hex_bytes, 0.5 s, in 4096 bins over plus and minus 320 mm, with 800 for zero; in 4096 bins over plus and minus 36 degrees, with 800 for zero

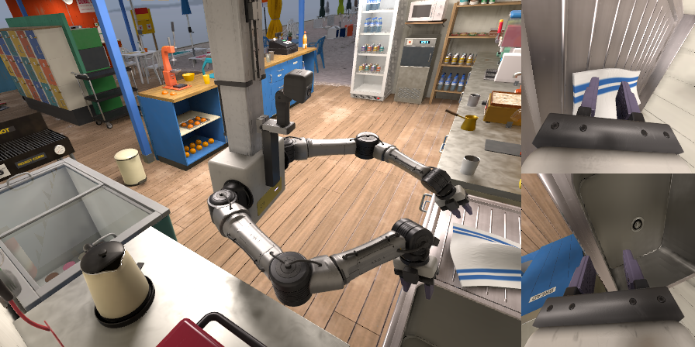R 388 707 488, 22 96 -20, 72 -29 -63, 45. L 728 743 832, 66 71 -24, 62 -70 -36, 30. Base. Camera 1712, -4 53 85, 100 7 0

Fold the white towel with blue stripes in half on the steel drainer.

8008008008008008008497E67788C57FD7ED815AE3800800800
